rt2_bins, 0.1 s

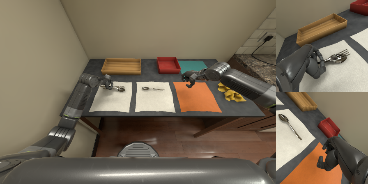R 501 -329 113, 0 0 -100, 97 26 0, 15, tips 17 26 106, 17 68 108, 7 44 74, -10 40 66, -22 39 59. L 533 201 42, 0 -31 -95, -100 -2 1, 0, tips 18 -36 106, 20 -52 108, 7 -45 63, -10 -43 56, -22 -42 51. Base. Head 0 53. Camera 68 -1 592, 60 0 -80, 0 -100 0

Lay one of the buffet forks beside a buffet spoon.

0 128 128 128 128 128 128 216 128 128 128 128 128 128 128 128 128 128 128 128 128 128 128 128 128 126 128 128 128 255 128 128 128 128 128 128 128 128 128 128 128 128 128 128 128 128 128 128 128 128
